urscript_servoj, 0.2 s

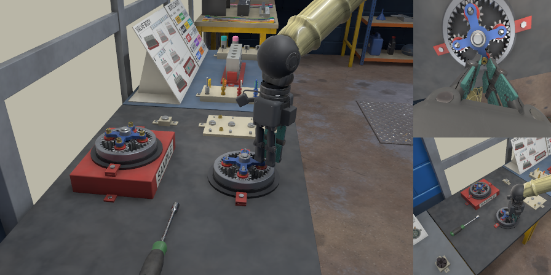R joints 145 46 29 126 -67 -59 74, 586 -258 72, 1 1 -100, -32 -95 -1, 15. Torso joints 561. Base. Camera 456 475 509, 32 -82 -47, -93 -36 0
servoj([2.5279, 0.7973, 0.5111, 2.2042, -1.1762, -1.0224, 1.2832])
rq_move(222)
set_torso([0.561])
set_base([0.000, 0.000, 0.0000])

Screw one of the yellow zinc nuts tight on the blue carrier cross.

servoj([2.4936, 0.8509, 0.5636, 2.2025, -1.2115, -1.0822, 0.8372])
set_base([0.000, 0.000, -0.0004])
